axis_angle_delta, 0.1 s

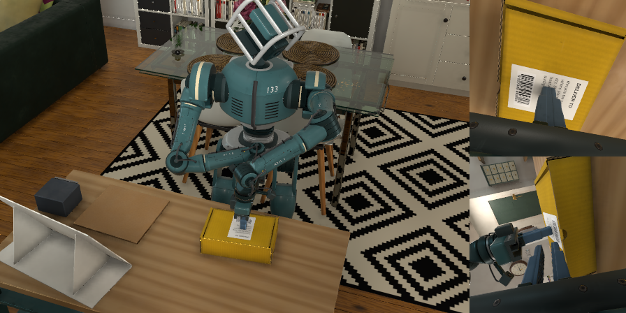R 407 22 108, 97 -3 -25, -25 0 -97, 13. L 521 25 82, 0 -1 -100, 100 -3 0, 0. Base. Camera 1766 191 1252, -81 -13 -58, -17 99 1

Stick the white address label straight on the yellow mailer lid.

right position: 0.1 0.0 -0.1; rotation: 0.03 1.00 0.05 0.2
left position: -0.1 0.0 0.5; rotation: -0.04 0.98 -0.22 0.4
base: 0.0 0.0 0.0
